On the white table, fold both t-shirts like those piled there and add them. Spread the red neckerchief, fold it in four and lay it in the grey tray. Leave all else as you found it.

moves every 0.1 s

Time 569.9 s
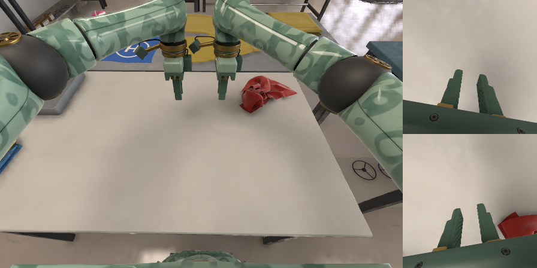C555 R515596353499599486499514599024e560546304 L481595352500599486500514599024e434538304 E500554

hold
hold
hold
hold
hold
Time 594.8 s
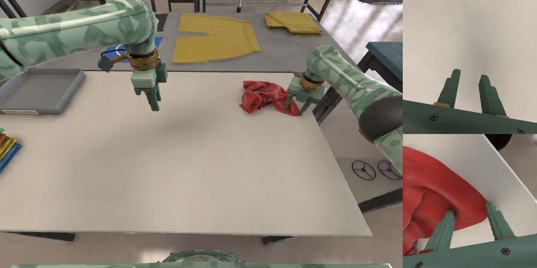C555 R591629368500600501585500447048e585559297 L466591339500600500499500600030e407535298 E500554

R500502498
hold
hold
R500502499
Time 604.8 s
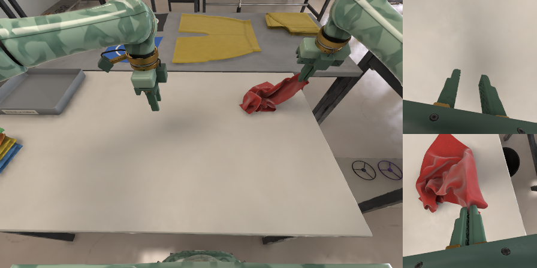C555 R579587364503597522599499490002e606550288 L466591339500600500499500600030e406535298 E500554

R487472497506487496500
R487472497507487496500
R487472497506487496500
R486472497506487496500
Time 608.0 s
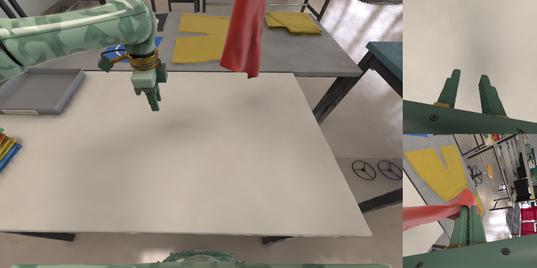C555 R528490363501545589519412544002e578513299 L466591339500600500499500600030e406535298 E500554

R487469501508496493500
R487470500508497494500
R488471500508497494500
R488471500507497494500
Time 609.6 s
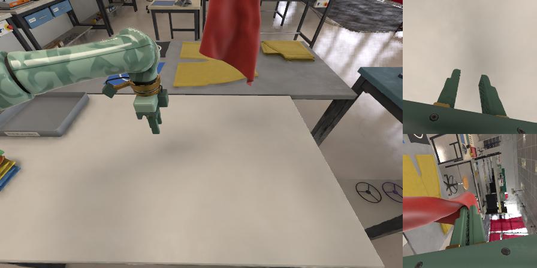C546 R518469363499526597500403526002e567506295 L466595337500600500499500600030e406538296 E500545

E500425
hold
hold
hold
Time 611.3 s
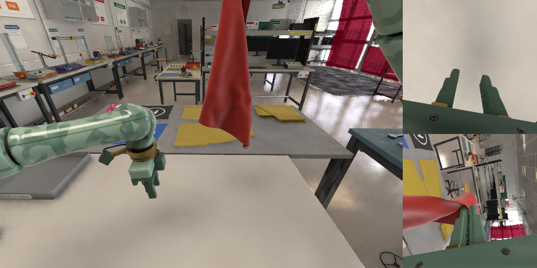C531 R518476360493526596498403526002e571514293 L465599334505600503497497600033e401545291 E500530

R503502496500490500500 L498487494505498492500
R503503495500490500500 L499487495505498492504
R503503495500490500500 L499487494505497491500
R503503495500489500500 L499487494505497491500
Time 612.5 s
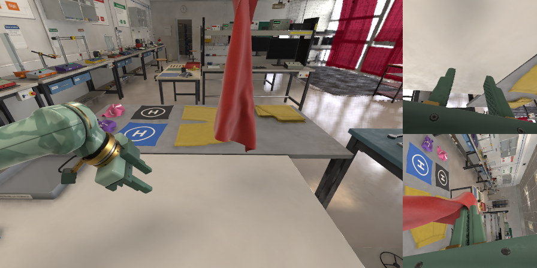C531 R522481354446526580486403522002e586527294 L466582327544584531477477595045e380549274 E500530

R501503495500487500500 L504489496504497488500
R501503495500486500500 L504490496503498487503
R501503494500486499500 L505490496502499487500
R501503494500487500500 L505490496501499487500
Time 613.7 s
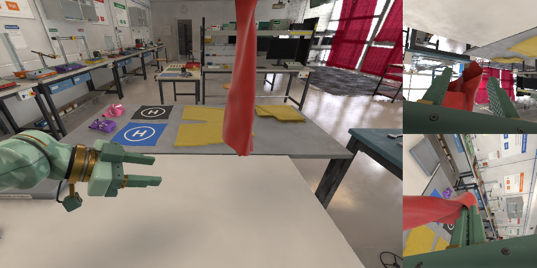C531 R523485348412526541477403511002e586534295 L473571324576549542459487590055e371558261 E500530

R501502495500488499500 L508493499501498488500
R500502495500489500500 L508494499502499489500
R500502495500490500500 L508495499502499489500
R501502496500490500500 L508495499501498490504
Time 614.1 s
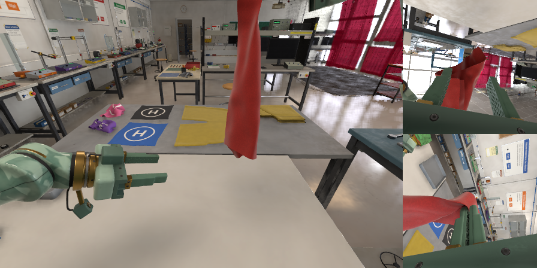C531 R523486346407526524475403507002e584532295 L477568323583533545455493589055e371561259 E500530

R501501496500490500500 L508495499501498490500
R500501496500491500500 L508495499501499490500
R500501496501491500500 L508497500501499491500
R500501496501492500500 L507497500501499492500
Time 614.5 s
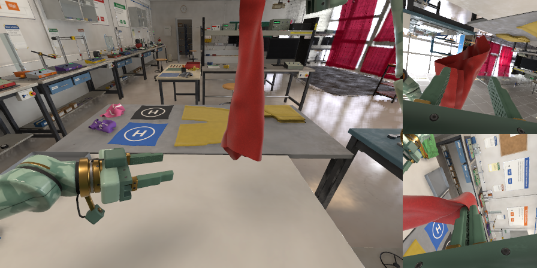C531 R523487345404526513474403504002e582530296 L479567323586522547453498588059e372566259 E500530

R500500497500495500500 L504498500501499495500
hold
R500499499
L500499499
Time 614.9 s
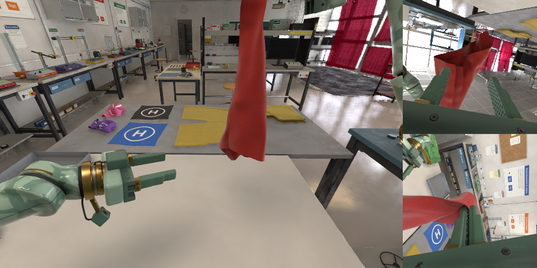C531 R523487344404526507474403502002e581529296 L481566323586517548452500588059e373568259 E500530

hold
hold
hold
hold
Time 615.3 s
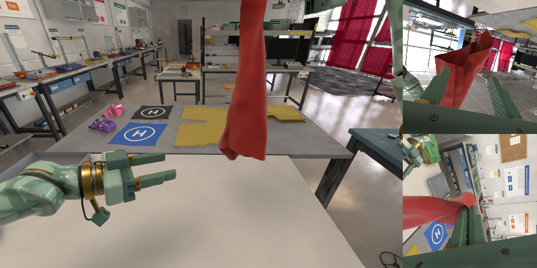C531 R523487344404526507474403502002e581529296 L481566323586517548452500588059e373568259 E500530

hold
hold
hold
hold
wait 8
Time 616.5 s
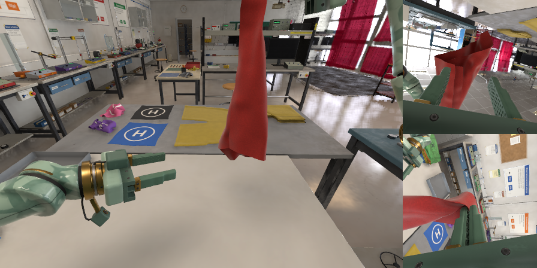C531 R523487344404526507474403502002e581529296 L481566323586517548452500588059e373568259 E500530

L503499501500504500500
L504497505500507499496e501486509
L504496508500508499500e503488510
L504494508501509498500e505496510
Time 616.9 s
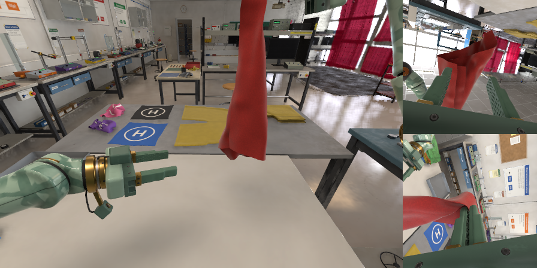C531 R523487344404526507474403502002e581529296 L482565325590516541458500591055e373564262 E500530

L506493507501510498497
L507494507501510498494
L508494507500511498500
L508494506500511498497
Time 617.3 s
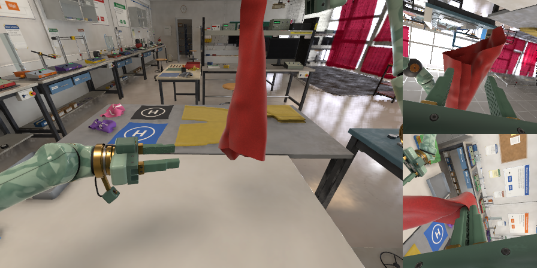C531 R523487344404526507474403502002e581529296 L485563329595513527472501596049e379569267 E500530

L508494506501512498500
L509495506501512498497
L510495505500512498500
L511494504500512498500
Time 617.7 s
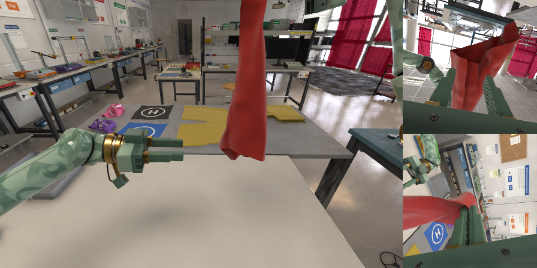C531 R523487344404526507474403502002e581529296 L488561331599511512487500599043e387573274 E500530

L511494503501512497500
L512495502501512498497e526508517
L512496501500512498500e528509516
L513496501499512499500e530507516
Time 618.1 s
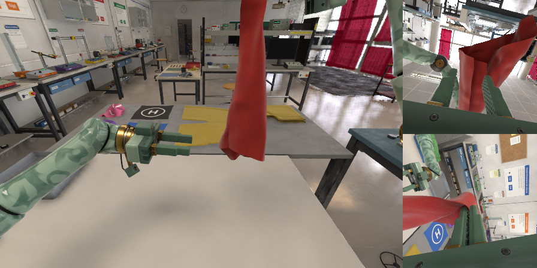C531 R523487344404526507474403502002e581529296 L493559333599507492508500600040e397577282 E500530

L513496501500511499500e530505516
L513496502500511499500e531503515
L512497502500511499500e531501514
L512497501500510499497e530499513
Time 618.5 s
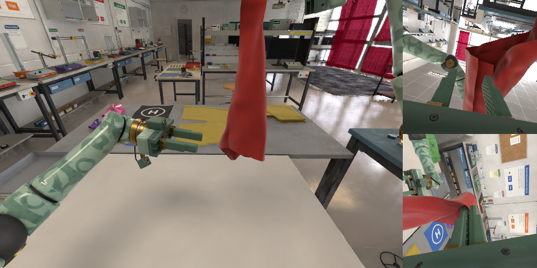C531 R523487344404526507474403502002e581529296 L499558334597506476524500597040e410578288 E500530

L512497501500510499500e528496512
L512497501499509499500e527494511
L511497501499508499500e526493510
L510498500500508499500e524493508
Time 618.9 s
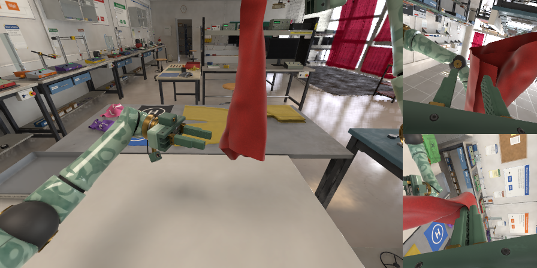C531 R523487344404526507474403502002e581529296 L503557335593504463537500593037e422576293 E500530

L506499500e516496505
Le506499502
L500499499
hold
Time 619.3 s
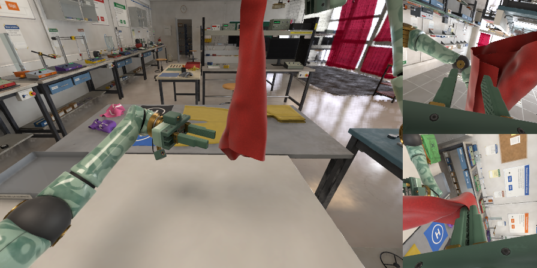C531 R523487344404526507474403502002e581529296 L505557335591504459541500591037e426575294 E500530

hold
hold
hold
L504500499
L509500498
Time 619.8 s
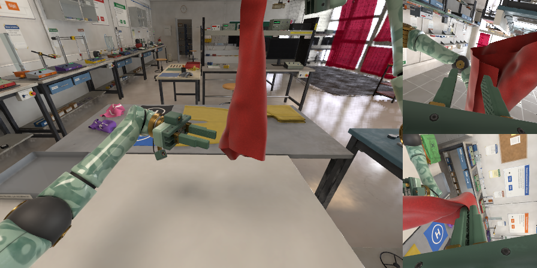C531 R523487344404526507474403502002e581529296 L506557335591504459541500591037e426575294 E500530

L512501497e512504500
L513501497e514506499
L514501496e513506499
L514501496e512506499
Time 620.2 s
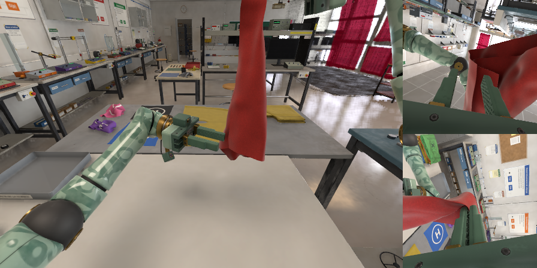C531 R523487344404526507474403502002e581529296 L512558334591504459541500591037e431577294 E500530

L514500495e513506499
L514500494e515507498
L514501494e514508497
L513501494e512507497
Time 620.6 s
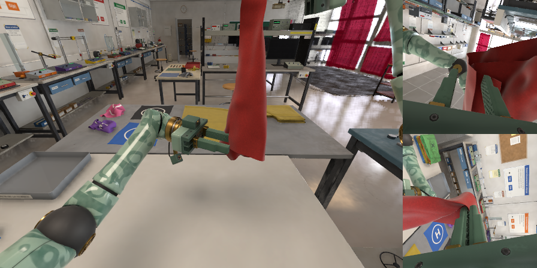C531 R523487344404526507474403502002e581529296 L518558332591504459541500591037e437580293 E500530

L513500493
L512500493
L511500493
L509500494
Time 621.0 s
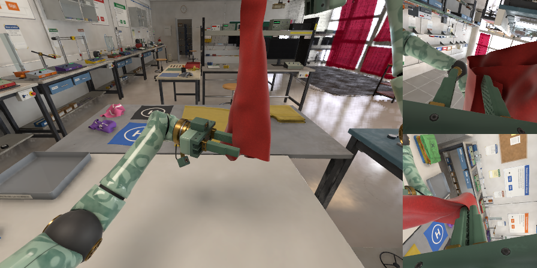C531 R523487344404526507474403502002e581529296 L522558329591504459541500591037e440582292 E500530

L505500496
hold
hold
hold
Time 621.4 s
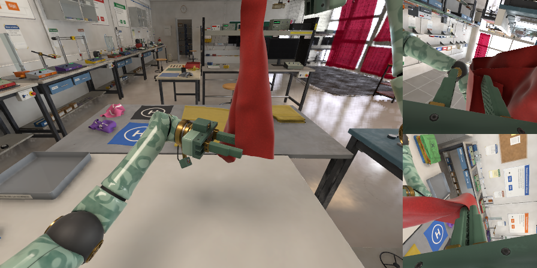C531 R523487344404526507474403502002e581529296 L523558328591504459541500591037e441582292 E500530

hold
hold
hold
hold
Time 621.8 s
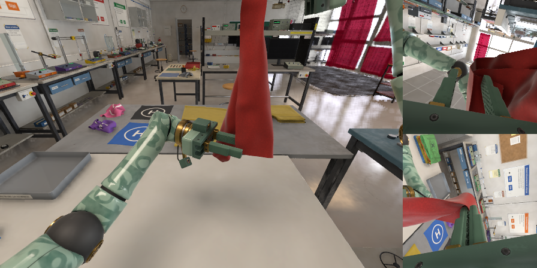C531 R523487344404526507474403502002e581529296 L523558328591504459541500591037e441582292 E500530

hold
hold
hold
hold
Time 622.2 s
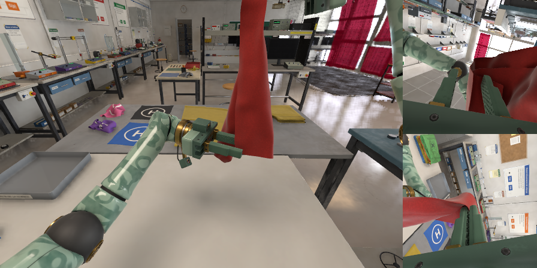C531 R523487344404526507474403502002e581529296 L523558328591504459541500591037e441582292 E500530

hold
hold
hold
hold
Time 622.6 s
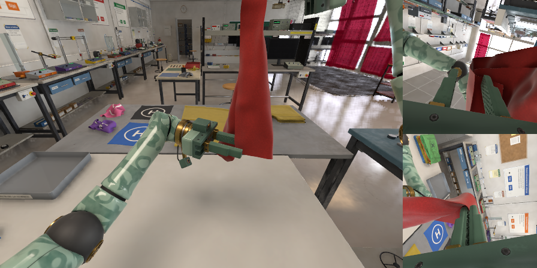C531 R523487344404526507474403502002e581529296 L523558328591504459541500591037e441582292 E500530

hold
hold
hold
hold
hold
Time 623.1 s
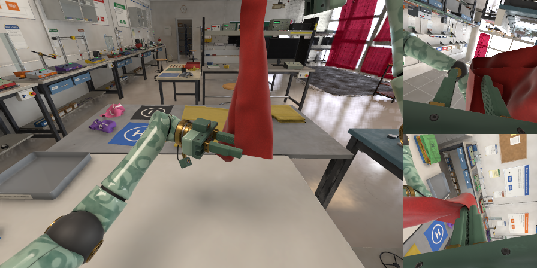C531 R523487344404526507474403502002e581529296 L523558328591504459541500591037e441582292 E500530

hold
hold
hold
hold
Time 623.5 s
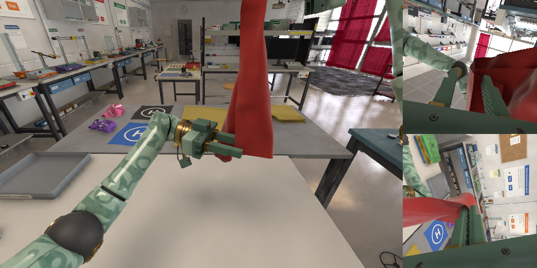C531 R523487344404526507474403502002e581529296 L523558328591504459541500591037e441582292 E500530

hold
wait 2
L501499499500500500492
L501499498500500500484
L502500497
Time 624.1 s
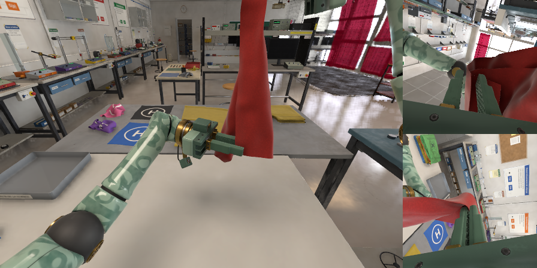C531 R523487344404526507474403502002e581529296 L524558328591504459541500591021e441582292 E500530

L502500497500500500493
hold
L501499498
L501499498500500500493
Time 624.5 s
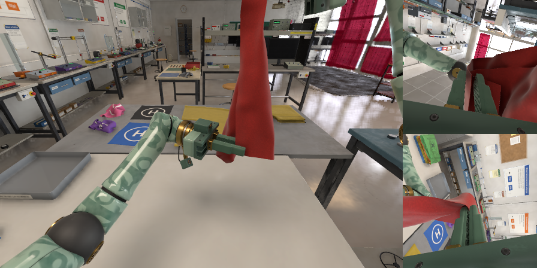C531 R523487344404526507474403502002e581529296 L524558328591504459541500591014e441583291 E500530

hold
hold
hold
L500500499500500500497
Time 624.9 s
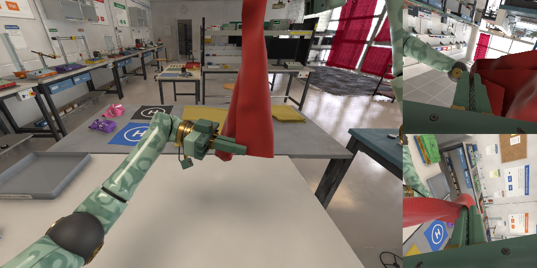C531 R523487344404526507474403502002e581529296 L524558327591504459541500591005e441583291 E500530

hold
hold
hold
hold
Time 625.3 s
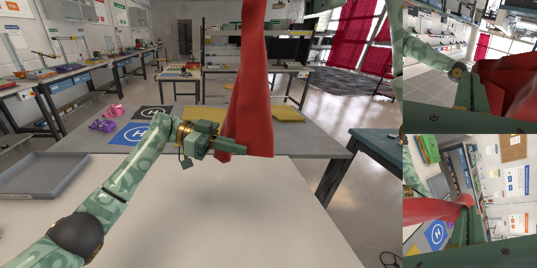C531 R523487344404526507474403502002e581529296 L524558327591504459541500591002e441583291 E500530

hold
hold
hold
hold
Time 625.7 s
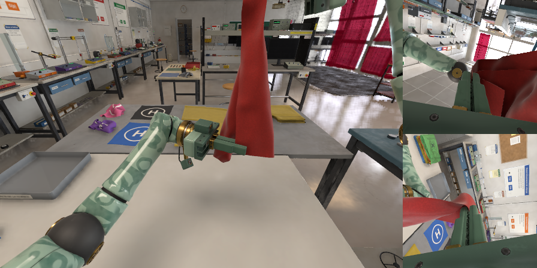C531 R523487344404526507474403502002e581529296 L524558327591504459541500591002e441583291 E500530

hold
hold
hold
L499499499
R501501500501503499500 L494499499501499503500
